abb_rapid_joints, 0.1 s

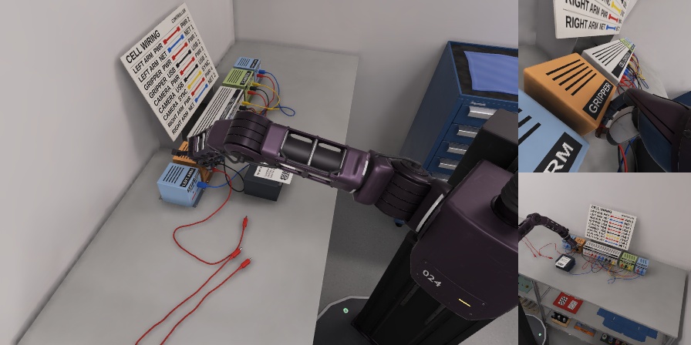R joints 116 54 131 68 -18 31 -80, 161 -707 54, 4 -6 -100, -84 -55 -1, 6, tips 9 28 104, 19 47 106, 8 47 105, -8 36 47, -19 35 42. Torso joints 685. Base. Camera 547 -50 831, -46 -50 -73, -74 68 0
MoveAbsJ [115.9,54.5,130.8,67.8,-18.3,31.5,-79.6], vmax, fine, tool0;
g_MoveTo 6.1;
Set_thumb [9.0,28.2,104.4];
Set_index [19.1,46.7,106.0];
Set_middle [8.3,47.2,105.3];
Set_ring [-8.3,36.4,46.7];
Set_little [-18.6,35.0,42.4];
Set_torso [684.7];
Set_base [0.0,0.0,0.0];

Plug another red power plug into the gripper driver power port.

MoveAbsJ [116.1,54.3,130.6,68.5,-18.3,31.2,-79.6], vmax, fine, tool0;
g_MoveTo 0.0;
Set_thumb [11.0,42.2,99.4];
Set_index [18.1,38.6,103.0];
Set_middle [6.3,40.2,102.3];
Set_ring [-8.3,36.6,46.5];
Set_little [-18.1,35.0,43.2];
Set_base [0.0,0.1,0.0];
